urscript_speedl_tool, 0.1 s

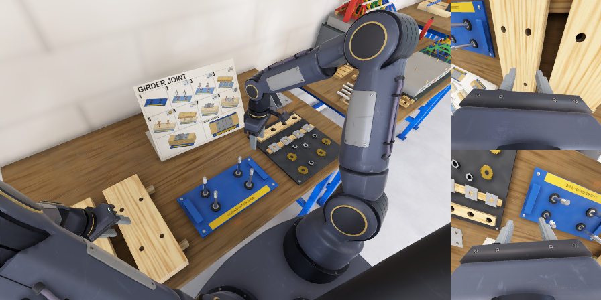R 132 617 579, 9 100 -2, -49 3 -87, 53. L -278 664 275, 28 90 34, -76 42 -50, 42. Base. Camera 760, 3 76 65, 100 -3 0

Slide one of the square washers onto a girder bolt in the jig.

speedl(in_tool([0.104, -0.186, 0.058, 0.21, 0.26, -1.35]), a=5) # right
rq_move(131) # right
speedl(in_tool([-0.001, -0.003, 0.001, 0.00, 0.00, 0.00]), a=5) # left
rq_move(158) # left
set_base([0.000, 0.000, 0.00])
